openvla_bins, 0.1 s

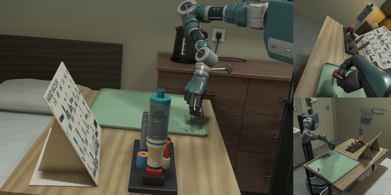R 197 53 1623, -7 95 31, -43 25 -87, 15, tips 15 33 123, 23 64 125, 6 63 124, -10 43 56, -22 42 51. Base. Camera 615, 7 -95 -31

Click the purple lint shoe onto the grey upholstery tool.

125 125 122 129 114 124 2 128 128 128 128 128 128 128 128 128 128 128 128 128 128 128 128 128 128
